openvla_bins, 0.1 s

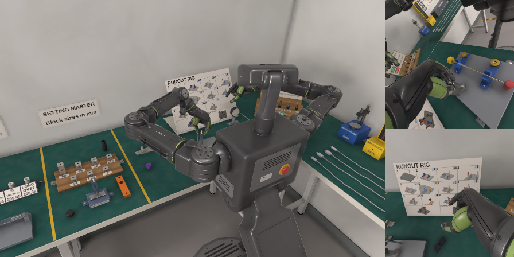R 199 -164 1442, -64 70 30, -24 -56 80, 33, tips 15 14 124, 15 80 126, 6 43 74, -10 40 66, -21 39 59. L 42 18 1336, -2 82 57, -100 -3 1, 7, tips 15 -36 124, 25 -58 126, 6 -56 125, -10 -42 56, -22 -42 51. Base. Camera 882, 2 -82 -57

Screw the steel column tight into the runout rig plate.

128 128 128 128 128 128 87 128 128 128 128 128 128 128 128 128 128 128 128 128 128 128 129 127 128 128 156 145 0 128 128 128 128 128 128 128 128 128 128 128 128 128 128 128 128 128 128
